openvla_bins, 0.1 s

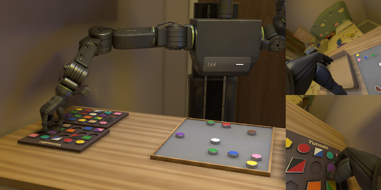R -292 116 1220, -1 97 23, -78 14 -61, 12, tips 13 23 104, 13 58 105, 5 37 56, -8 35 50, -18 34 45. L 422 -216 1125, -1 97 23, -5 -23 97, 81, tips 13 10 103, 18 -89 104, 3 -90 105, -11 -90 102, -24 -88 86. Base. Camera 415, 1 -97 -23

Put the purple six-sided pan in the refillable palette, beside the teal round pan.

128 128 128 128 128 128 0 128 126 129 128 130 129 128 128 128 128 128 128 128 128 128 128 128 128 128 128 128 255 128 128 128 128 128 128 128 128 128 128 128 128 128 128 128 128 128 128
